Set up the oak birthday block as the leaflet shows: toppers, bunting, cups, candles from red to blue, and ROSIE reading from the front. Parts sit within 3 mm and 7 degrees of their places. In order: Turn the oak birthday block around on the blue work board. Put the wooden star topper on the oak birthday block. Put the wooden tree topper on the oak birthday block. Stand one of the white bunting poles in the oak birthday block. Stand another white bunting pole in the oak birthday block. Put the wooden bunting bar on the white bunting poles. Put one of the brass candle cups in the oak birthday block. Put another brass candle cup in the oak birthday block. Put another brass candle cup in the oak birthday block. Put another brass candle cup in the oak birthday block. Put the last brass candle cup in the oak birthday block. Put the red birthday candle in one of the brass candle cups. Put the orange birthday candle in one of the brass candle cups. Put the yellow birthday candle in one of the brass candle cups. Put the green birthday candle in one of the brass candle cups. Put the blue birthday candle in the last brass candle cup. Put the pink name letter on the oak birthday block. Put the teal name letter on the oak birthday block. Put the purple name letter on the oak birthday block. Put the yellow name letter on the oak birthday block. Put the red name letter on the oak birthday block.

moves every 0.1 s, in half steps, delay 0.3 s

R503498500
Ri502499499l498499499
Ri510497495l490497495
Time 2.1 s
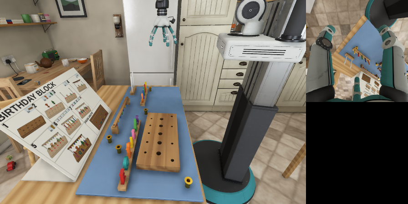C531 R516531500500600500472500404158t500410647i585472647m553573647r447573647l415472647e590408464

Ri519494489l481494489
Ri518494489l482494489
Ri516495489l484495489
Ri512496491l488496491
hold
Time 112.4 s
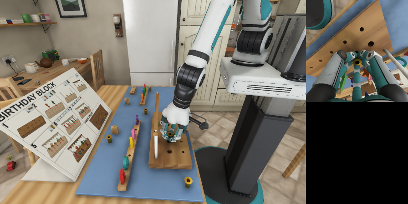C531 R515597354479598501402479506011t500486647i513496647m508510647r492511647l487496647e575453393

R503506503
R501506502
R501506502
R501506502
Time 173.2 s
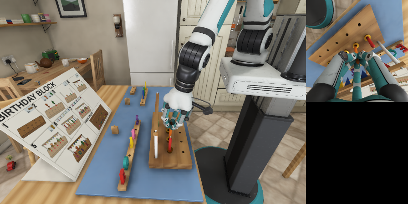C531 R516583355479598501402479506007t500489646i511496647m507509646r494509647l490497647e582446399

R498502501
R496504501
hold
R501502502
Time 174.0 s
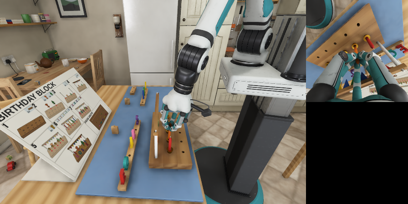C531 R515584354479598501402479506007t500489647i511496647m507509646r494509647l490497647e581447398

R501510502
R501508502500500503500
R501508502501500504500
R504508502501500504500
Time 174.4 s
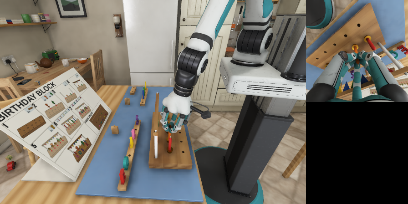C531 R515586354479598501402479506007t500489647i511496647m507509646r494509647l490497647e580448397

R504508502499500506500
R501508502499500506500
R501506502
Ri493502496m497496497r502495497
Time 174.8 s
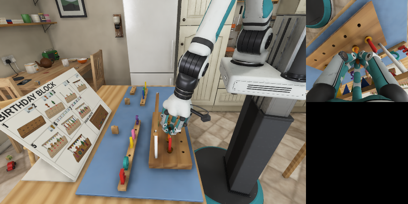C531 R515588354477597501403477506007t500489647i511496647m507509646r494509647l490497647e579449396

hold
hold
Rt500502500i497501499m499498499r502498499l503500499
R503502503t500499500i500500501m500500501r501500500l501500500
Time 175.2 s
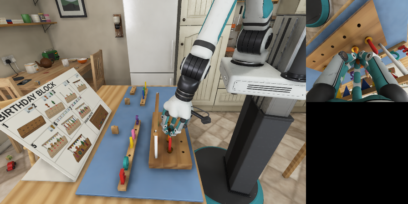C531 R515590354475597501403475506007t500489646i511496647m507510646r494509647l490497647e579449395

Ri501500500m500501500r500501500l499500500
Rm500500499
Rt500499500i501499499m500500499r499501500l499499500
R504496502t500498500m501501500l498499500
R504492502t500495500i505498500m503504500r497504500l495498500
R504488502t500495500l494498499
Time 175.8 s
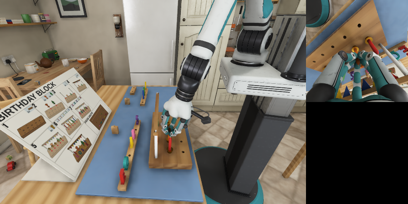C531 R515590354475597501403475506010t500488647i512496647m508511647r493511647l489497647e579449395

R504480502i504499500
R506470501
R507460505l499500500
R505452512
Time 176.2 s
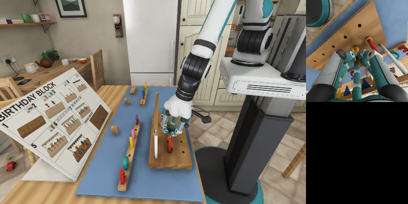C531 R516589355475597501403475506017t500484647i515495647m510514646r491513647l485495647e580449396

R498440533
R494434556
R489440584
R485454605
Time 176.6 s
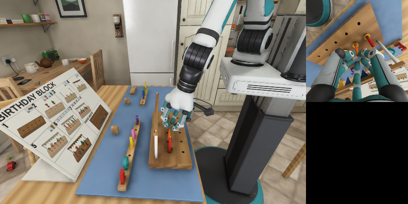C531 R516581355474597501404474506020t500482647i517494647m511515646r490515647l483494646e584445400

R484470616502500499500
R485480621
R485490621502500499500
R488496621
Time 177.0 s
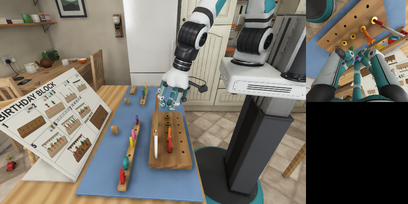C531 R514569372475597501403475506020t500482647i517494647m511515646r490515647l483495646e592438412

R486500622502502499500
R486504622
R484508622502500499500
R484510622
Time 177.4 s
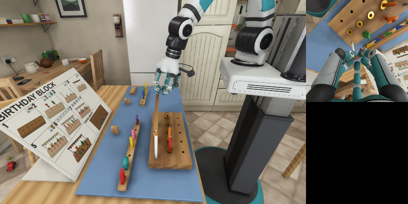C531 R510566398476597501403476506020t500482647i517494647m511515646r490515647l483495646e596436422

R481512622
R480514620
R477518620502500499500
R473520618
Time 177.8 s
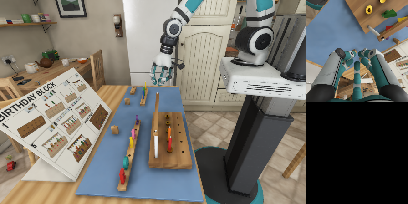C531 R507568425477597501403477506020t500482647i517494647m511515646r490515647l483495646e594436428

R470524618
R467528615502502499500
R462534611
R460540605
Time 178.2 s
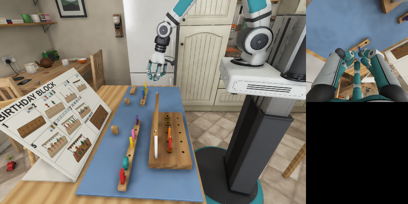C531 R501572450477597500403477506020t500482647i517494647m511515646r490515647l483495646e586439436

R461550589
R468556568
R480554539
R493548514
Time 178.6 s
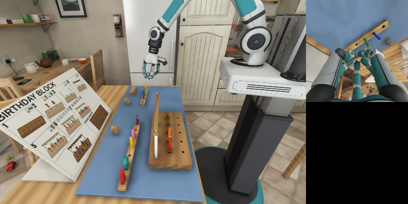C531 R493579475478598501403478506020t500482647i517494647m511515646r490515647l483495646e574447447

R498538501
R502530499
R503518500
R503506500
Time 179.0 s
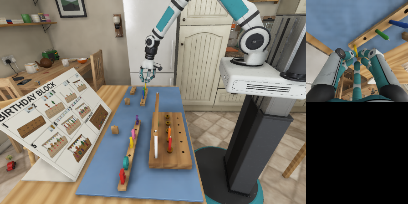C531 R488591484478598501403478506020t500482647i517494647m511515646r490515647l483495646e565455454

hold
hold
hold
Rt500502500i498501500m499499500r501497499l501500500
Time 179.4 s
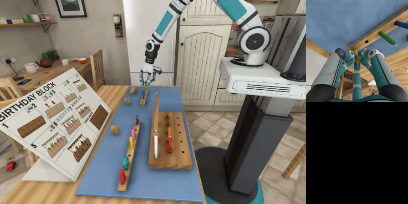C531 R488596484478598501403478506020t500482647i517494647m511515646r490515647l483495646e562458455

Rt500505500i495502500m497496500r503495499l504501500
Rt500505500
Rt500505500i495502500m497496500r503496500l505501500
Rt500505500i494502500m497496500r503496500l505502500
Rt500505500i494501500m497496500r503496500l505502500
Rt500500499i493502500m497495500r500500499l505502500
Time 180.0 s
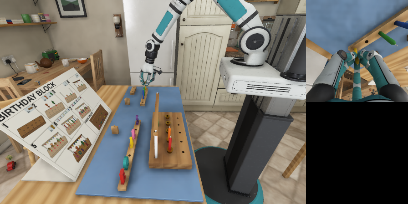C531 R488595484478598501403478506012t500487647i513496647m509512647r492511646l486495647e562458455

Ri499500498m499499499r500500499l506502499
Rt500505498i494502496m497496497r504495497l504501497
Rt500507497i491503494m496494495r506492496l507502495
R503496500t500506498i492502496m496494496r505493497l506502496
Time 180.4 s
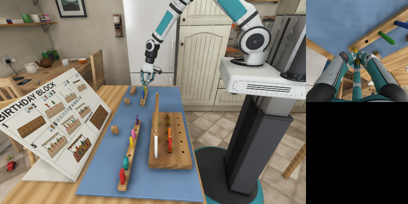C531 R488595484478598501403478506009t500488647i510497649m507510648r492510648l489496648e563457455

R503484500
R502470499
R508462491
R518458478
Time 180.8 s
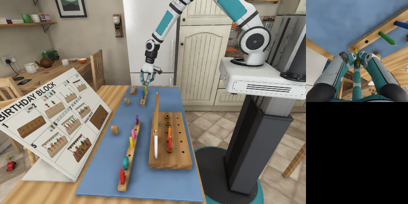C531 R488595484478598501403478506007t500490647i510497648m507510647r493510648l489497647e563457455

R533456449
R549460424
R556464405
R557468393t500506498i492503496r505493496
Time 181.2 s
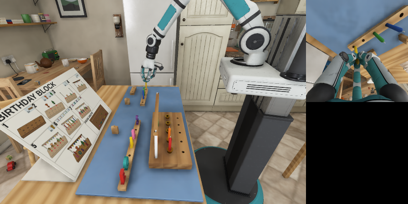C531 R490587481478598501403478506007t500490647i510497648m507509647r493510648l489497647e567453452

R555474388t500506497m496495497r505493495
R553478384499500498500
R547480384
R544482384
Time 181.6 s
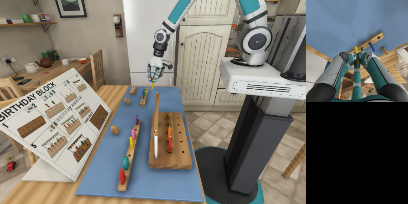C531 R502579459478597502403477506006t500490647i510497648m507509647r493509648l489497647e579443441

R540484379
R536486377
R531490377497498497500
R525494376
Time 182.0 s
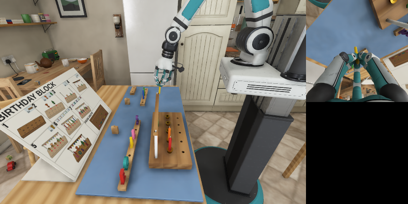C531 R512576433478598502403478506006t500490647i510497648m507510647r493510647l489497647e590437431

R517496375
R513500373
R507506373
R498512375
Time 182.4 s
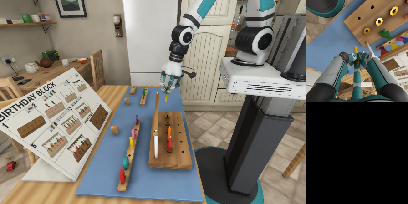C531 R518574406479598502402479506006t500490647i510497648m507510647r493510647l489497647e596436424

R491522385
R490530405
R490532441
R493530472
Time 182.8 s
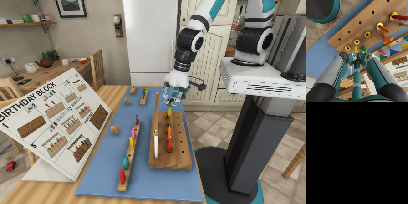C531 R519576379479598502402479506006t500490647i510497648m507510647r493510647l489497647e592438414

R496518493
hold
hold
R502500499
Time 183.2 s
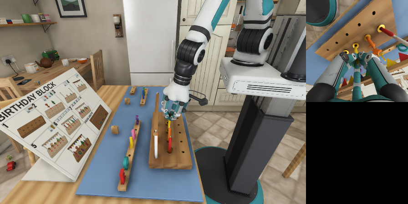C531 R517583367479598501402479506006t500490647i510497648m507510647r493510647l489497647e584443405

R500502497
R502502499
R501502502
R501504502t500506497m496496497r506492495l505502497
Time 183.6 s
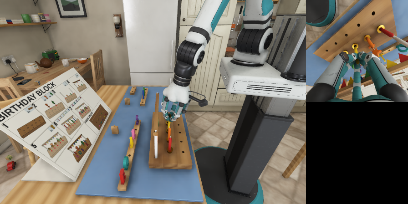C531 R517583367479598501402479506006t500490647i510497648m507510647r493510647l489497647e583443405

R501506502
R501508502
R503510503
R503510503501502502500
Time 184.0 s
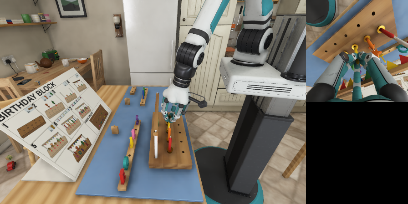C531 R517584367479598501402479506006t500490647i510497648m507510647r493510647l489497647e583444404

R501510502500502503500
R500508500499500506500
R501508502
R501508502501500504500
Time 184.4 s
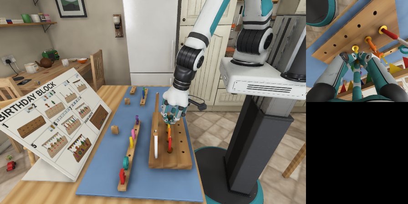C531 R516587367479598502403479507006t500490647i510497648m507510647r493510647l489497647e581445403

R501508502499500506500
R501504502
R501500502
hold
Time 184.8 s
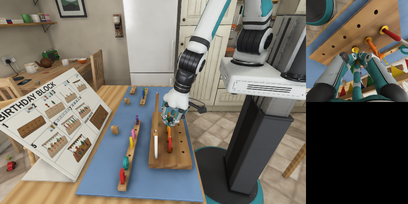C531 R516589367475597502403475506007t500490647i510497648m507510647r493510647l489497647e581446402

hold
hold
R501500502t500503499i496501498m498498499r503496498l503501499
Rt500499500i499500500m500499500r500499500l501500500
R503500503501500502500i501500500m500501500r500501500l499500500
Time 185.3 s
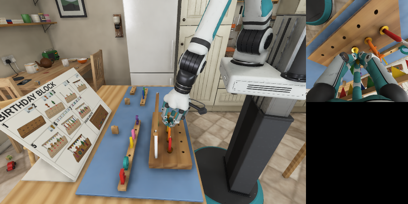C531 R516589367475597501403475506007t500490647i510497648m507510647r493510648l489497647e580446401

hold
Rt500499499i501500499m501501499r500501499l499500499
R504498502t500498500i501499500r499501500l499499500
R504494502t500494500i505498499m503504499r497504499l495498499
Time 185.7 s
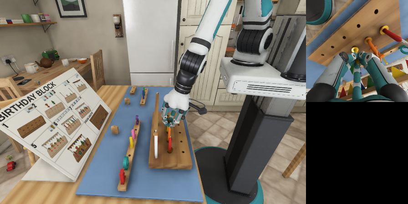C531 R516589367474597502404474506009t500489647i511497648m507511648r492511648l488497648e580446401

R503488500t500493500i507497499m504505500r496505499l494498500
R504480502i506498499m503503500r497503499l496498500
R505472503t500498500i503499500m501501500r499501500
R508460506
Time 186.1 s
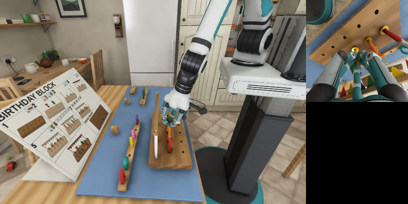C531 R516589367474597502404474506015t500485647i513496647m509513647r491513647l486496647e581446401

R507450512
R504436536
R499428562499500498500
R492436594500500497500
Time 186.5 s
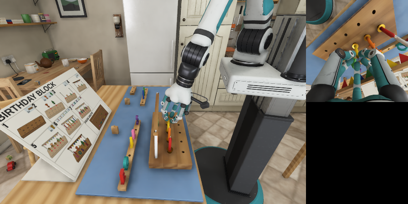C531 R517582368474597502404474506021t500482647i518494647m511515647r489515647l483494647e585443404

R480454615500500497500
R471472622
R466486626502500499500
R461496625502500499500
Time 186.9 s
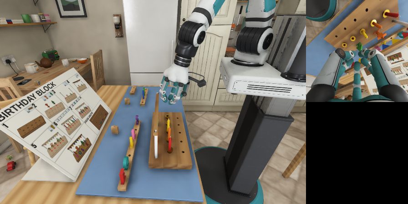C531 R516569383475597501403475506021t500482647i518495647m511515647r489515647l483494647e595437416

R458502625502500499500
R455508625502500499500
R454514623
R452522622502502499500
